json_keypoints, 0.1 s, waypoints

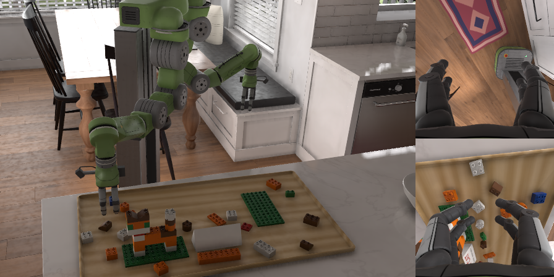R 16 -654 121, 1 1 -100, -39 92 0, 39, tips 18 -28 147, 18 27 147, -18 28 147, -18 -28 147. L 316 396 73, 0 0 -100, 0 -100 0, 126, tips 18 74 147, 18 -74 147, -18 -74 147, -18 74 147. Base. Camera 530 -1779 982, -17 87 -46, 98 20 3
{"right": {"points": [15.3, -655.3, 240.9, 27.6, -681.7, 120.8, 4.3, -627.3, 121.1], "thumb": [18.4, -27.8, 146.7], "index": [18.4, 27.3, 146.8], "middle": [-18.4, 28.0, 146.8], "ring": [-18.4, -28.0, 146.6]}, "left": {"points": [315.8, 396.1, 192.9, 315.7, 323.0, 72.9, 315.7, 469.1, 72.8], "thumb": [18.4, 74.0, 146.6], "index": [18.4, -74.1, 146.5], "middle": [-18.4, -74.1, 146.5], "ring": [-18.4, 74.1, 146.5]}, "base": [0.0, 0.0, 0.000]}

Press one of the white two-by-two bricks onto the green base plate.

{"right": {"points": [-35.1, -670.5, 198.6, -24.4, -697.9, 78.5, -46.2, -643.1, 78.6], "thumb": [18.4, -27.4, 146.3], "index": [18.4, 27.8, 146.1], "middle": [-18.4, 28.1, 146.1], "ring": [-18.4, -28.0, 146.5]}, "left": {"points": [316.2, 396.6, 192.6, 316.0, 323.4, 72.7, 316.0, 469.5, 72.6]}, "base": [0.4, 0.2, 0.001]}
